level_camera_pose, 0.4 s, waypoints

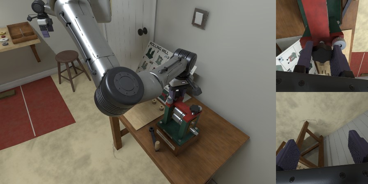R -644 479 1161, 0 100 0, -11 0 99, 94. L 173 497 535, 0 100 0, -96 0 -28, 36. Base. Camera 767, 0 67 74, 100 0 0
R339620540500600500489500599094 L543624384500600500404500472036 B500500500

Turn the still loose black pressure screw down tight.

L543624384500600500404500529051
